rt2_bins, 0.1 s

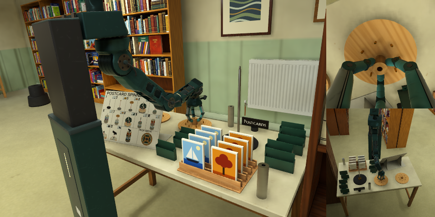R 633 130 777, 0 0 -100, -58 -81 0, 29, tips 0 -23 152, 19 11 152, -20 12 152. Base. Camera -364 -830 1333, 59 74 -32, 77 -64 -8

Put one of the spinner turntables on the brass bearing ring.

0 129 126 145 128 128 126 231 128 130 127 126 127 126 130 127 127 128 128 128
